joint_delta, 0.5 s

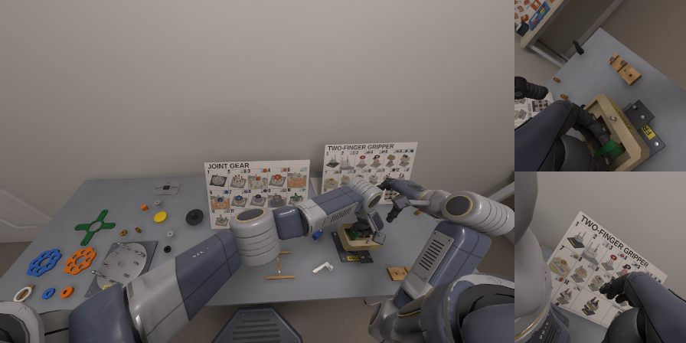R joints 72 25 -25 116 35 -94 -18, 411 -439 252, 17 -3 -99, 97 -17 17, 96, tips 15 -9 124, 21 102 125, 4 102 126, -13 103 122, -27 100 105. L joints -53 73 -52 18 59 -58 -31, 365 -368 143, 8 17 -98, 4 98 17, 8, tips 14 -36 124, 23 -60 125, 6 -59 125, -10 -43 56, -22 -42 51. Torso joints 663. Base. Head -3 46. Camera 114 -7 726, 69 -3 -72, -5 -100 0

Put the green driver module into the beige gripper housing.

R500501500500500499501500t500500500i500501500m500500500r500501500l499502499 L570449480618531533518492t500490497i500504499m500505498r500501500l501500501 B500500500
